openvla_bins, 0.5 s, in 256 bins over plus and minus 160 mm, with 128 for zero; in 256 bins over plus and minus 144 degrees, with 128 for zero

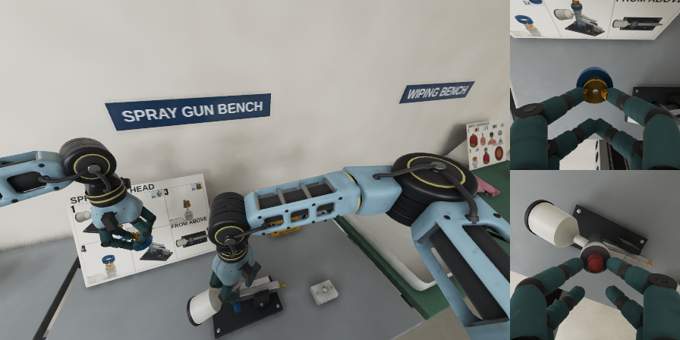R -43 264 413, 0 83 55, 72 -38 58, 24, tips 18 -20 131, 19 20 131, -19 20 131, -19 -20 131. L -290 168 426, 0 84 54, 95 -17 27, 18, tips 19 18 130, 19 -17 130, -19 -4 125, -19 5 125. Base. Camera 633, 0 -84 -54

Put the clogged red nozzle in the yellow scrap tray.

127 129 127 128 133 131 54 128 128 128 128 128 128 128 128 128 128 128 128 128 128 128 128 128 128 7 128 128 128 128 128 128 128 128 128 128 128 128 128 128 128
